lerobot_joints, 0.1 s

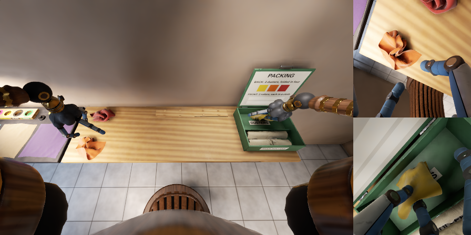R joints 77 94 -128 95 -100 33 25, 639 -620 106, 36 0 -93, -93 0 -36, 0, tips 0 -10 183, 115 0 177, 0 9 183, -115 0 177. L joints 86 103 -118 119 -91 59 15, 481 533 207, 0 -1 -100, 97 -26 1, 54, tips 0 36 179, 146 0 157, 0 -37 178, -146 0 158. Torso joints 460. Base. Head 0 56. Camera 106 -1 872, 56 0 -83, 0 -100 0
{"right_j1.pos": 77.4, "right_j2.pos": 94.0, "right_j3.pos": -127.6, "right_j4.pos": 95.4, "right_j5.pos": -100.3, "right_j6.pos": 32.6, "right_j7.pos": 24.9, "right_grip.pos": 0, "right_thumb_x.pos": 0.0, "right_thumb_y.pos": -10.2, "right_thumb_z.pos": 182.7, "right_index_x.pos": 115.2, "right_index_y.pos": 0.0, "right_index_z.pos": 176.9, "right_middle_x.pos": 0.1, "right_middle_y.pos": 9.2, "right_middle_z.pos": 183.4, "right_ring_x.pos": -114.9, "right_ring_y.pos": 0.1, "right_ring_z.pos": 177.2, "left_j1.pos": 85.9, "left_j2.pos": 103.5, "left_j3.pos": -117.9, "left_j4.pos": 118.9, "left_j5.pos": -91.0, "left_j6.pos": 58.7, "left_j7.pos": 15.0, "left_grip.pos": 27, "left_thumb_x.pos": 0.0, "left_thumb_y.pos": 36.4, "left_thumb_z.pos": 178.5, "left_index_x.pos": 146.1, "left_index_y.pos": 0.0, "left_index_z.pos": 157.2, "left_middle_x.pos": 0.1, "left_middle_y.pos": -36.9, "left_middle_z.pos": 178.4, "left_ring_x.pos": -146.1, "left_ring_y.pos": 0.0, "left_ring_z.pos": 157.5, "t1.pos": 459.6, "forward.pos": 0.0, "left.pos": 0.0, "turn_left.pos": 0.0, "pan.pos": -0.1, "tilt.pos": 56.0}

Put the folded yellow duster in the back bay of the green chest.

{"right_j1.pos": 76.8, "right_j2.pos": 93.2, "right_j3.pos": -126.7, "right_j4.pos": 94.2, "right_j5.pos": -96.8, "right_j6.pos": 37.7, "right_j7.pos": 21.6, "right_grip.pos": 0, "right_thumb_x.pos": 0.0, "right_thumb_y.pos": 14.0, "right_thumb_z.pos": 168.8, "right_index_x.pos": 115.2, "right_index_y.pos": 0.0, "right_index_z.pos": 176.8, "right_middle_x.pos": 0.1, "right_middle_y.pos": -22.0, "right_middle_z.pos": 164.6, "right_ring_x.pos": -114.9, "right_ring_y.pos": 0.1, "right_ring_z.pos": 177.2, "left_j1.pos": 85.9, "left_j2.pos": 103.5, "left_j3.pos": -117.9, "left_j4.pos": 119.0, "left_j5.pos": -90.9, "left_j6.pos": 58.7, "left_j7.pos": 15.0, "left_grip.pos": 27, "left_thumb_x.pos": 0.0, "left_thumb_y.pos": 36.0, "left_thumb_z.pos": 178.5, "left_index_x.pos": 145.4, "left_index_y.pos": 0.0, "left_index_z.pos": 157.9, "left_middle_x.pos": 0.1, "left_middle_y.pos": -37.0, "left_middle_z.pos": 178.4, "left_ring_x.pos": -146.1, "left_ring_y.pos": 0.0, "left_ring_z.pos": 157.7, "t1.pos": 459.3, "forward.pos": 0.1, "left.pos": 0.0, "turn_left.pos": 0.0, "pan.pos": 0.0, "tilt.pos": 56.0}
